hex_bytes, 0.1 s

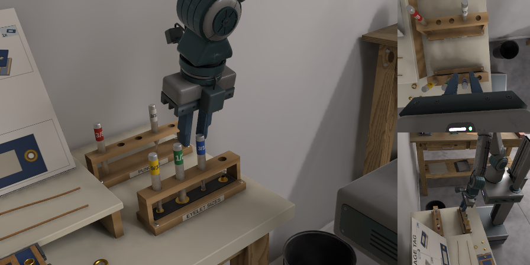R -30 325 642, -16 96 22, 80 0 60, 26. Camera 448, -3 45 89, 100 6 0

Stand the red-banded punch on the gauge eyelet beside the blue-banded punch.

8D375F7F6800800800C41
